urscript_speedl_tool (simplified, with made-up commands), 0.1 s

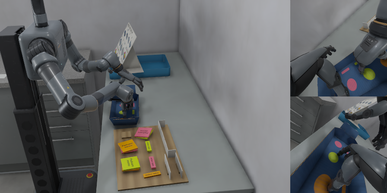R -135 894 1461, -1 100 2, 6 -2 100, 65, tips 17 -11 122, 28 97 126, 6 44 75, -13 40 67. L -126 795 1561, -8 100 0, -100 -8 -3, 96, tips 17 36 107, 32 -130 107, 6 -131 108, -20 -130 104. Base. Camera 909, -1 47 88, 100 3 0

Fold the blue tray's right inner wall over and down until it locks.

right: speedl(in_tool([0.000, 0.000, 0.000, 0.00, 0.00, 0.00]), a=5)
right: rq_move(121)
right: set_thumb([0.000, 0.000, 0.000])
right: set_index([0.000, 0.000, 0.000])
right: set_middle([0.000, 0.000, 0.000])
right: set_ring([0.000, 0.000, 0.000])
left: speedl(in_tool([-0.003, -0.025, 0.106, -0.11, -0.01, 0.00]), a=5)
left: rq_move(0)
left: set_thumb([0.000, 0.000, 0.000])
left: set_index([0.000, 0.000, 0.000])
left: set_middle([0.000, 0.000, 0.000])
left: set_ring([0.000, 0.000, 0.000])
set_base([0.000, 0.000, 0.00])
